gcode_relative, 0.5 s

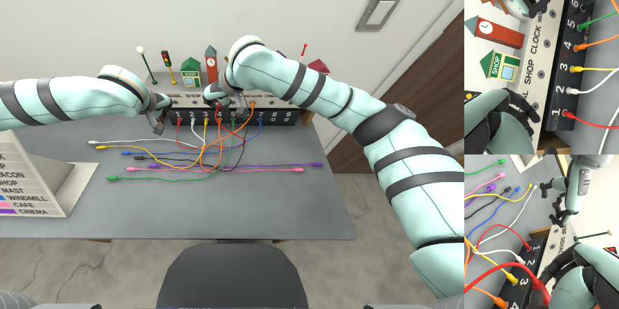R 557 44 179, 36 -10 -93, 27 96 0, 2, tips 15 28 90, 15 47 91, 6 38 52. L 536 223 159, 17 37 -91, -92 40 -1, 22, tips 14 -15 90, 13 -64 92, 6 -37 62. Base. Head 0 46. Camera 169 1 501, 55 0 -83, 0 -100 0

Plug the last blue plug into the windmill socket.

T1 G91 G1 X-4.1 Y75.9 Z-1.9 A0.0 B1.0 C13.9 S0.6
T2 G91 G1 X-29.8 Y86.0 Z-21.9 A0.3 B0.3 C21.0 S22.5
